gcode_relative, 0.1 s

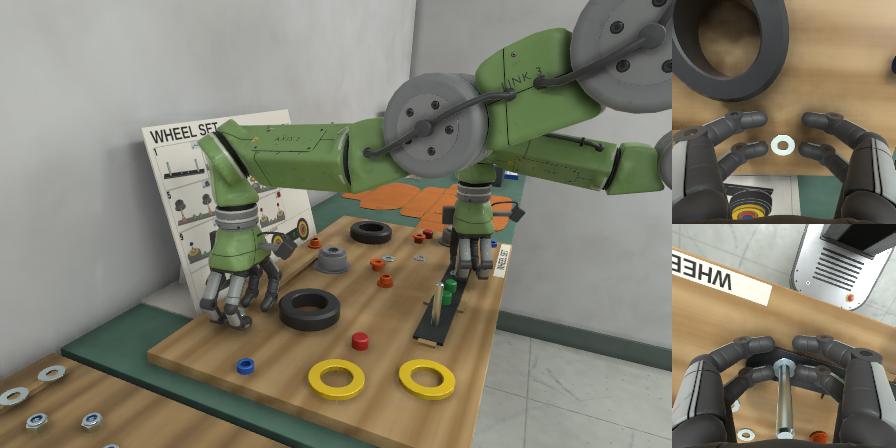R 308 -213 24, -6 -2 -100, -33 95 0, 16, tips 18 -16 130, 18 16 130, -18 19 131, -18 -19 131. L 599 95 17, -7 0 -100, 1 100 0, 33, tips 18 24 131, 18 -24 130, -18 -25 130, -18 24 130. Base. Camera 246 611 387, 36 -87 -33, -92 -39 4

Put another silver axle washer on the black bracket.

T1 G91 G1 X0.0 Y0.0 Z0.0 A0.0 B0.0 C0.0 S16.0
T1 M100 (middle) 0.0 -1.0 -1.0
T2 G91 G1 X0.0 Y0.0 Z0.0 A0.0 B0.0 C0.0 S32.5
